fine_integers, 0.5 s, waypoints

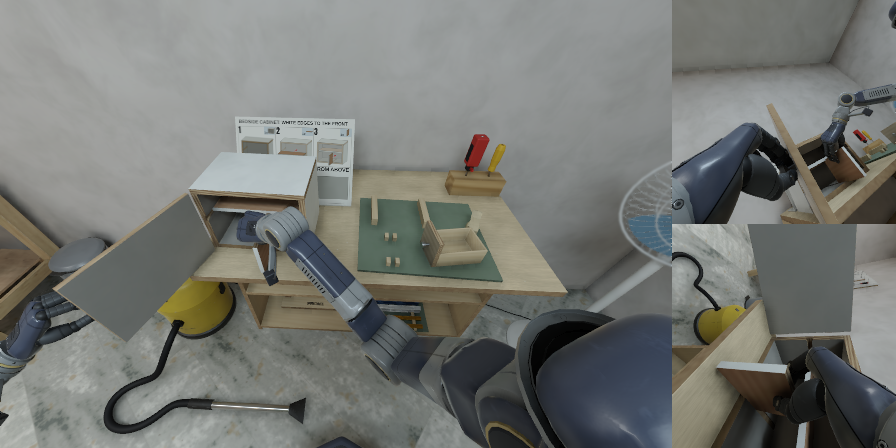R 639 -5 95, 60 -26 -75, 44 90 4, 7, tips 14 35 124, 24 56 125, 7 57 125, -10 43 56, -22 42 51. L 536 339 114, 41 -86 -29, -13 26 -96, 7, tips 19 -35 124, 20 -55 125, 3 -59 127, -12 -50 122, -28 -52 109. Base. Head -20 43. Camera 110 -27 598, 69 -25 -68, -34 -94 0
63898,-474,9520,5714,23638,-1550,668,1435,3453,12427,2361,5563,12547,705,5680,12516,-965,4283,5566,-2188,4151,5071,53624,33901,11419,-5276,22760,-16885,742,1914,-3468,12390,2025,-5507,12496,349,-5912,12702,-1244,-5048,12179,-2807,-5227,10918,0,0,0,-3489,7493

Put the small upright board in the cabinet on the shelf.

67791,-2198,9249,5923,23698,-1638,0,1634,4403,12177,2260,5112,12347,655,5278,12316,-975,4306,5554,-2157,4152,5068,53774,33808,11256,-5218,22781,-16802,0,1143,-4380,12073,2015,-4866,12279,464,-5074,12323,-1245,-5042,12179,-2800,-5223,10919,-1,0,-1,-3488,7493
